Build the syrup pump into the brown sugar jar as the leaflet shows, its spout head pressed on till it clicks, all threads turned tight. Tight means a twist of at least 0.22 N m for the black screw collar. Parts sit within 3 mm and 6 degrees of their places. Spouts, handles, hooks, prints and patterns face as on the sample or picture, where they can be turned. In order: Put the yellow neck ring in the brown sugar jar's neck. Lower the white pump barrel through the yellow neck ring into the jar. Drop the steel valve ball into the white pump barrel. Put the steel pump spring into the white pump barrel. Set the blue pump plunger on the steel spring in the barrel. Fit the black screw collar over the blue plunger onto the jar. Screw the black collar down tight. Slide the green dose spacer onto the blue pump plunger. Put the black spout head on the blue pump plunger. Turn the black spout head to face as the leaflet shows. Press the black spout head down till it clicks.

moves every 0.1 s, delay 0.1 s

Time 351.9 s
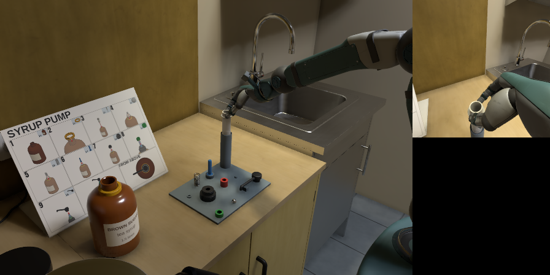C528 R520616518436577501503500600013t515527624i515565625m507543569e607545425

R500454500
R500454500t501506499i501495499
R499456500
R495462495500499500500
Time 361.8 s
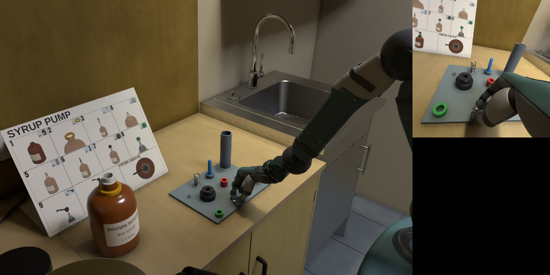C528 R523667468456588482464501593003t515533624i516558625m506544574e597548424

R498487500500499500500i501491497m500500497
R491477495500497500500t501508498i501494498m500500497
R481470490500495500500t500505499i500496499m500500497
R470467485500493500500m500500497
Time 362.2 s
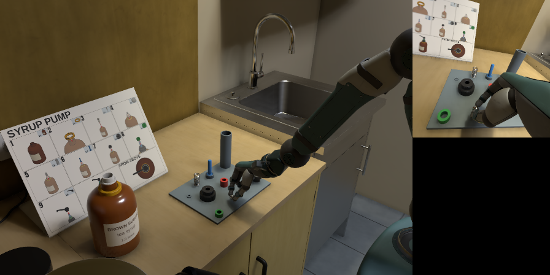C528 R519659466457588481460500592002t515534624i516557625m506544570e601545419

R462466480500492500500t501505499m500500497
R457467478500491501500t501506498i501494498m500500497
R455469477500491501500t501507498i501493498m500500497
R455470477500492500500t501508497i501492497m500500497
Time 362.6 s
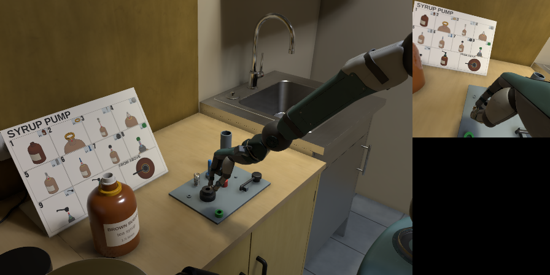C528 R502645458460588476449500586002t515534624i516557626m506544566e601544416

R455470478500492500500t501510497i501491497
R455470479500493500500i501490496m500501498
R454469480500493501500
R454469481500494501500
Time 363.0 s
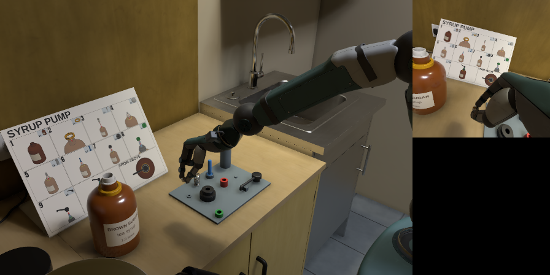C528 R486634451463589472441501581002t515534624i516557625m507545564e597546415

R455468482500494501500t501511497m500500499
R455469481500495500500
R455470480500495500500
R454473478500495501500
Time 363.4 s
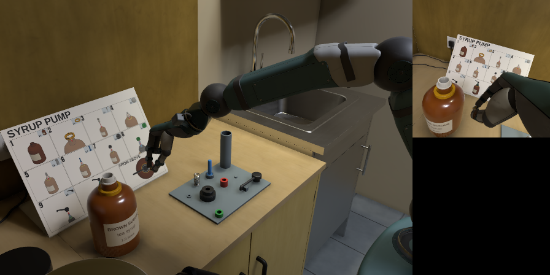C528 R466620443466589469434501575002t515534624i516557625m507545563e588549415

R454476477500495501500
R459484478500495501500
R467492482500496501500
R480500488
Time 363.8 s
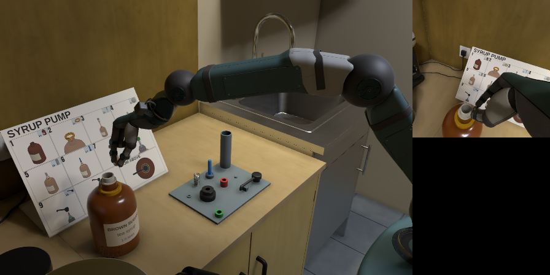C528 R447612434468589466428501570000t515535624i516556625m507545563e573559415

R492506495
R498506498t501504499i501496499
Rt500499502i500502502m500499512
hold
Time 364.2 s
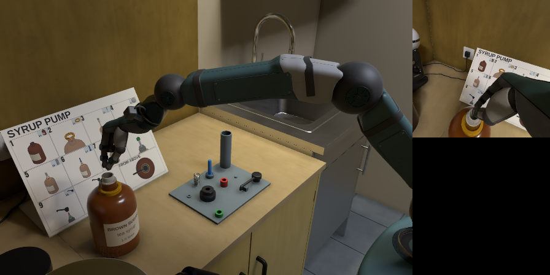C528 R444614433468588466428500569000t515540623i517552624m507544566e571560415

Rt500502501i500499501
Rt500494500i499504501
R502499500497502498500t500488500i498513500
R503498501494505495500
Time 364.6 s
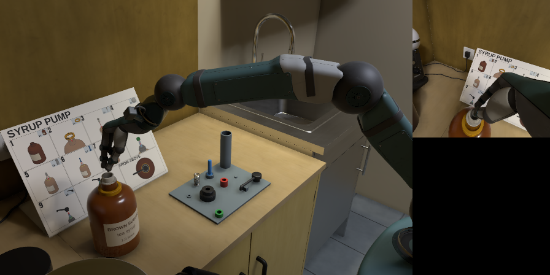C528 R445614432468588466428501570000t515537624i516555626m507544575e571560415

R505496502489510491500
R507495502486515488500
R508494502485517486500
R508493502485518485500
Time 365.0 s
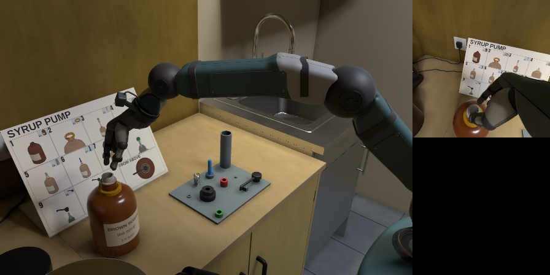C528 R447612433473586456443522579012t515528624i515566625m507544575e568563416

R508494502486519485500
R508495501488518486500
R506496501492514489500
R504497500495510492500
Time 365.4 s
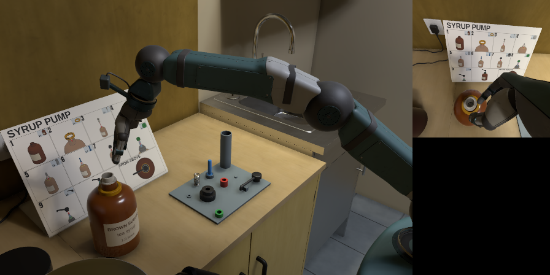C528 R451609433477581446474548584012t515528624i515566625m507544575e559573418

R503499500497505496500
hold
hold
hold
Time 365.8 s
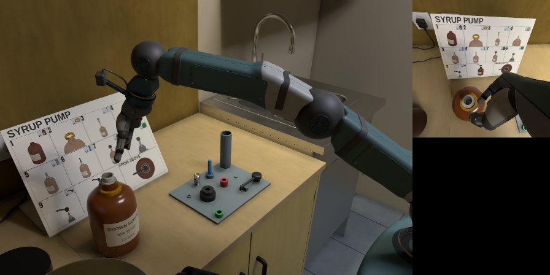C528 R451609433477581445480551584012t515528624i515566625m507544575e557576418

R501502503501496500500t500497500i500503500
R505504508503492501500
R511509515506487503500
R517513521509482504500
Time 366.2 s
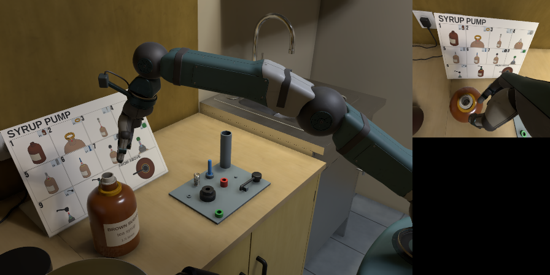C528 R454611436482583447470546583016t515525624i515569625m507544575e561571419

R520515526512478504500
R520517529514476504500
R519516529515475503500
R518515528516476503500
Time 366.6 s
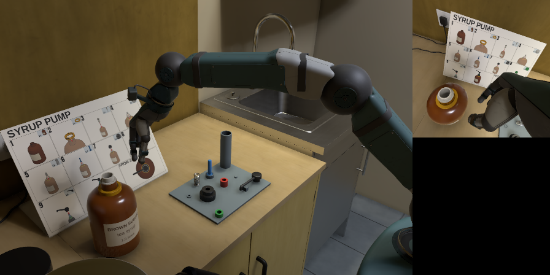C528 R462618447493592460440528575016t515525624i515569625m507544575e571562421

R518515528517476502500
R520515527517477502500
R521516527518477501500
R522516527519477500500
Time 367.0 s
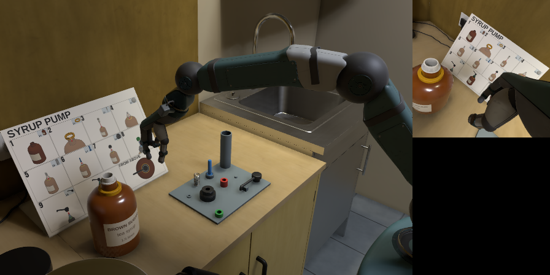C528 R471625459501599484417510555016t515525624i515569625m507544575e578557422

R523516527519478500500
R525517526520479499500
R527519527520480498500
R528522529521480498500
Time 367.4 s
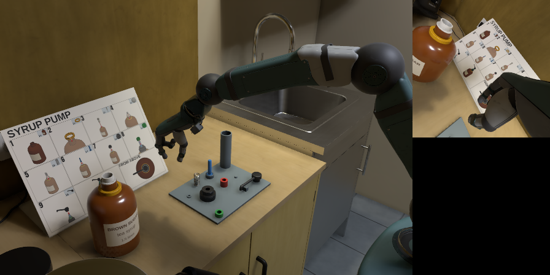C528 R480631470503600509405500531016t515525624i515569625m507544575e583554423

R529526530521482497500
R529527529521484497500
R523528524517487497500
R516526518512491497500
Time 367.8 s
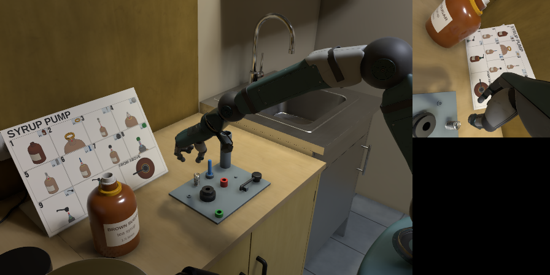C528 R492643484500591541400498504016t515525624i515569625m507544575e588552425

R508521512507495498500
R503516507
R501509503
hold
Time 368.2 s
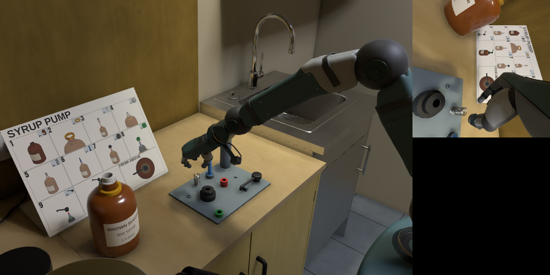C528 R495650487500588547400500500016t515525624i515569625m507544575e586553427

hold
hold
R499506502
R499513504500501500500
R500520506
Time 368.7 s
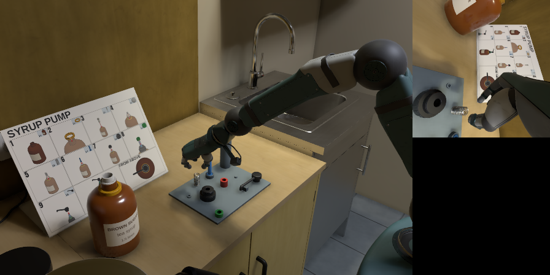C528 R494652488500588547400500500016t515525624i515569625m507544575e585554428

R500522507500501500500t500506500i500495500
R500519506500501500500
R500513504t500506500i500495500
R500506502t500505500i500495500
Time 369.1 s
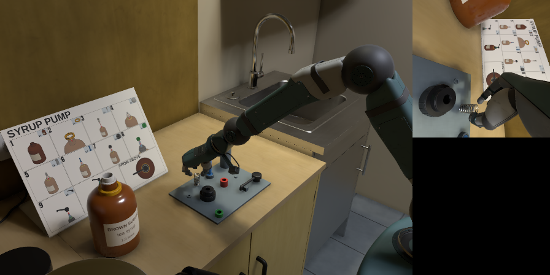C528 R494660490501588547400500501011t515529624i515565626m507544575e581557431

R500502500t500504500i501495500
Rt500501500i500498500
Rt500504498i500495498m500500499
Rt501509497i501492497m500500497
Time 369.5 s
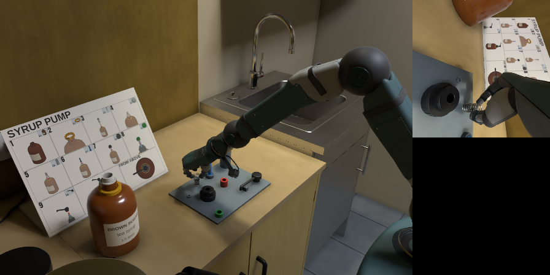C528 R494661490501588547400500501007t515531625i515562626m507544575e581558431

Rt501511497i502490497
R500499500m500500497
R500493501m500500497
R500487500m500500497
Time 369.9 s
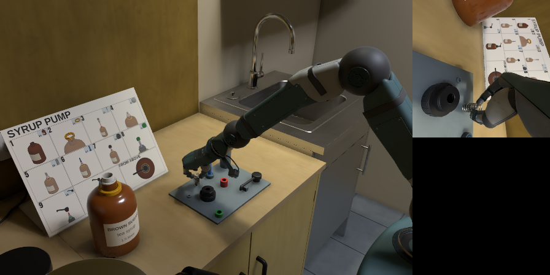C528 R494661490501588547400500501005t515533624i516561625m507544572e581558431

R498480498i501490497m500500497
R495474494500499500500
R486470485500496500500m500500497
R478467475500494500500
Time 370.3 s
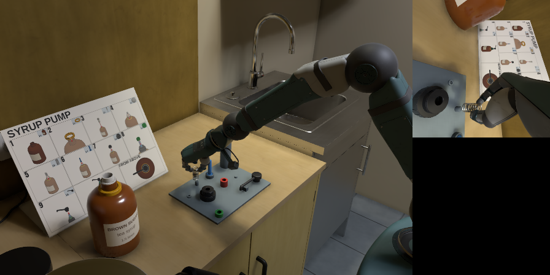C528 R493652489500588547400500500005t515533624i516561625m507544568e584555428

R472466469500493500500m500500497
R470467467500492500500
R470468465500492500500m500500497
R470469465500492500500
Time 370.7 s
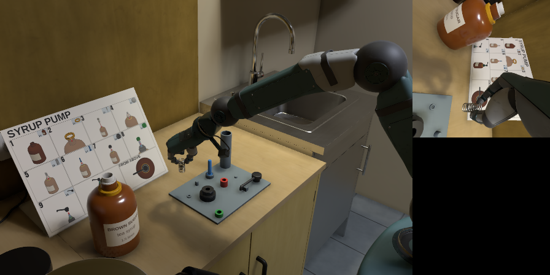C528 R481638476495588547401500489005t515533624i515561625m507544565e584553422

R470468465500493500500
R470468464499493500500
R470467464500493500500
R471467464500493500500
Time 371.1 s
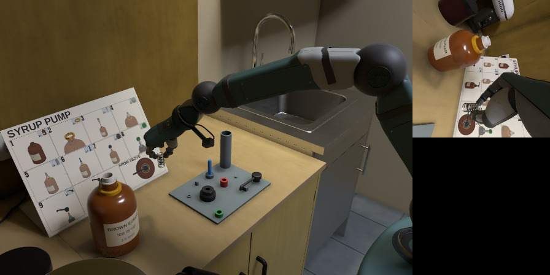C528 R468624462491588546402501478005t515533624i515561625m507544563e580554418

R472468463500493501500
R473470461500493501500
R472475459500493500500
R470481458500493500500
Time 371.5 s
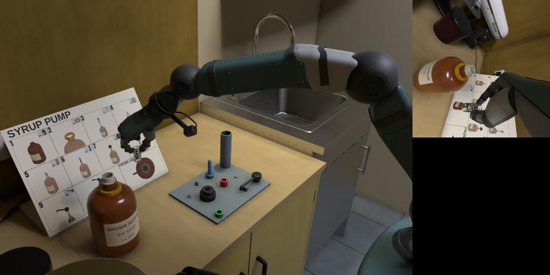C528 R456611446485588544405500468005t515533624i515561625m507544563e574557414

R473490463500493500500
R478497469500495501500
R487504481500497501500
R494509491
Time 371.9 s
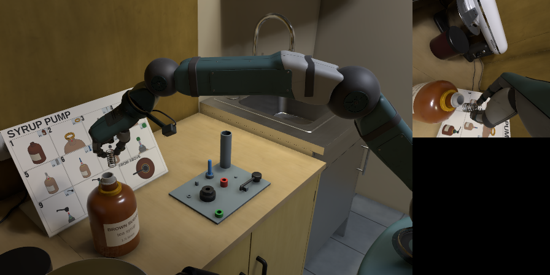C528 R445607432482588543408500460005t515533624i515561625m507544563e567563412

hold
hold
hold
R500504500500499499500
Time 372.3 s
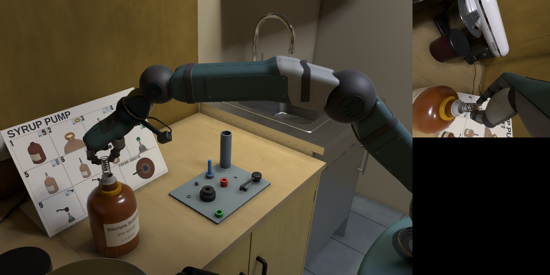C528 R444609431481588543409500459005t515533624i515561625m507544563e567563411

R500508501501499498500
R500512501
R501513501
R501514500
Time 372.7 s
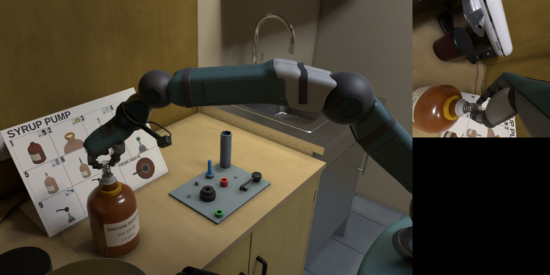C528 R444614431482588543409502458005t515533624i515561625m507544563e566564411

R500514500
R500509500
hold
hold
